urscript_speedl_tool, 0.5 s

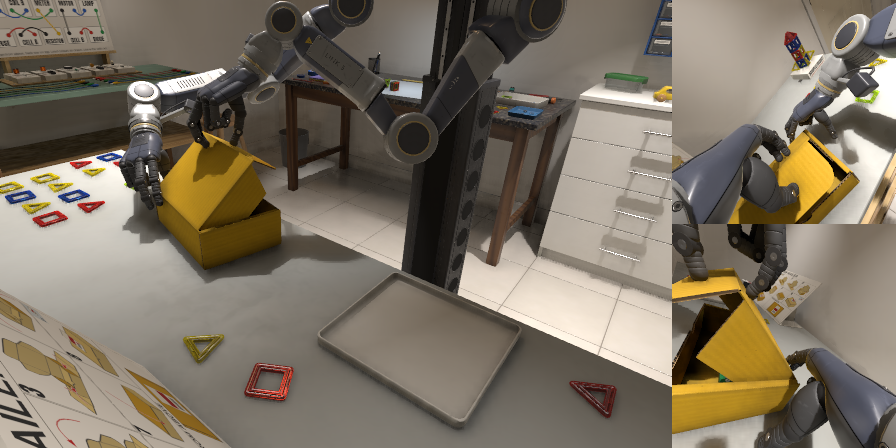R -334 363 779, 28 92 -28, 5 -31 -95, 96, tips 15 -12 123, 24 106 124, 7 106 125, -10 40 66, -21 39 60. L -214 243 789, -8 100 -4, 89 9 44, 39, tips 14 -20 124, 24 -74 125, 6 -74 125, -10 -40 66, -21 -40 59. Base. Camera 1209, 1 47 88, 100 -3 0

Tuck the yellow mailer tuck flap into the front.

speedl(in_tool([0.000, 0.000, 0.000, 0.00, 0.00, 0.00]), a=5) # right
rq_move(0) # right
set_thumb([0.000, 0.000, 0.000]) # right
set_index([0.000, 0.000, 0.000]) # right
set_middle([0.000, 0.000, 0.000]) # right
set_ring([0.000, 0.000, 0.000]) # right
set_little([0.000, 0.000, 0.000]) # right
speedl(in_tool([0.001, 0.005, 0.011, 0.43, 0.00, 0.00]), a=5) # left
rq_move(151) # left
set_thumb([0.002, 0.002, 0.000]) # left
set_index([0.000, 0.000, 0.000]) # left
set_middle([0.000, 0.000, 0.000]) # left
set_ring([0.000, 0.000, 0.000]) # left
set_little([0.000, 0.000, 0.000]) # left
set_base([0.000, 0.000, 0.000])
